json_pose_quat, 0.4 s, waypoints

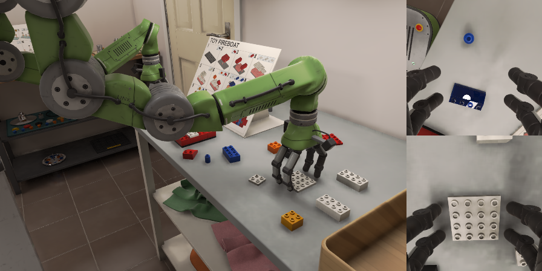R 480 -421 20, 0 0 -100, -97 24 0, 74, tips 18 -45 146, 18 45 147, -18 45 147, -18 -45 147. L 500 182 75, 0 0 -100, 95 31 0, 78, tips 19 47 146, 18 -47 147, -18 -47 146, -18 47 147. Base. Camera -128 -745 469, 61 66 -44, 71 -70 -7
{"right": {"position": [0.480, -0.421, 0.020], "rotation": [0.000, -0.618, 0.787, -0.001], "gripper": 0.074, "thumb": [0.018, -0.045, 0.146], "index": [0.018, 0.045, 0.147], "middle": [-0.018, 0.045, 0.147], "ring": [-0.018, -0.045, 0.147]}, "left": {"position": [0.500, 0.182, 0.075], "rotation": [0.002, -0.587, -0.809, 0.002], "gripper": 0.078, "thumb": [0.019, 0.047, 0.146], "index": [0.018, -0.047, 0.147], "middle": [-0.018, -0.047, 0.146], "ring": [-0.018, 0.047, 0.147]}, "base": [0.000, 0.000, 0.000]}

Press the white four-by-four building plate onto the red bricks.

{"right": {"position": [0.480, -0.421, 0.010], "rotation": [0.002, -0.618, 0.786, 0.001], "gripper": 0.064, "thumb": [0.018, -0.039, 0.140], "index": [0.018, 0.040, 0.141], "middle": [-0.018, 0.040, 0.141], "ring": [-0.018, -0.040, 0.141]}, "left": {"position": [0.500, 0.183, 0.075], "ring": [-0.018, 0.046, 0.147]}, "base": [0.000, -0.001, 0.000]}
